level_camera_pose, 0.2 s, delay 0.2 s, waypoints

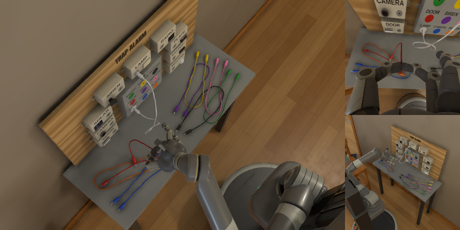R -34 1309 399, -51 74 44, 62 -3 78, 0, tips 0 -13 158, 30 94 176, 0 7 161, -30 95 177. Base. Camera 1490, 2 92 38, 100 -3 0
R492827350449574544562497578000t500500500i500500500m500500500r500500500 B500500500

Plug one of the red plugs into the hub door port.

R501845356450575543563497578000t500505497m500492495r500499500
